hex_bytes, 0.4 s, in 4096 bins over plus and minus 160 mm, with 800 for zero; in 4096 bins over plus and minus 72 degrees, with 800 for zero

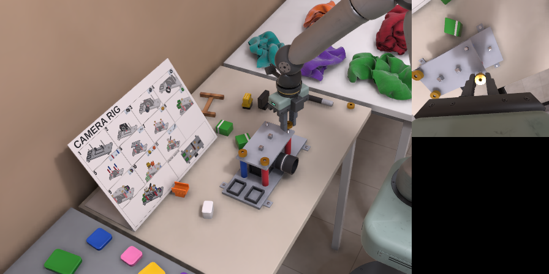R 145 933 1042, 0 100 0, 82 0 57, 23. Base. Camera 1063, -7 68 73, 99 10 0

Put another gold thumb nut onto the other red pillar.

8017FD8A88008007F9E12800800800
